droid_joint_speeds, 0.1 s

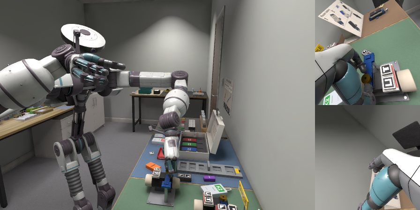R joints 73 65 -28 136 -150 85 -33, 669 -309 594, 87 46 -18, 44 -89 -13, 119, tips 21 -14 152, 30 130 154, 6 130 155. L joints 108 37 -113 107 60 -38 42, 678 1 102, -1 0 -100, -71 70 0, 19, tips 24 -30 133, 25 -85 135, 9 -54 92. Torso joints 521. Base. Camera 1140 -713 626, -58 78 -22, 80 60 0

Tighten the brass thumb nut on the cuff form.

[0.01, -0.02, -0.01, 0.00, -0.01, 0.02, -0.01, 0.00, 0.000, 0.000, 0.000, 0.000, 0.000, 0.000, 0.000, 0.000, 0.000, -0.31, -0.03, 0.36, 0.23, -0.85, -1.09, 1.66, 0.84, 0.000, 0.000, 0.000, 0.000, 0.000, 0.000, 0.000, 0.000, 0.000, 0.000, 0.000, 0.000, 0.00]
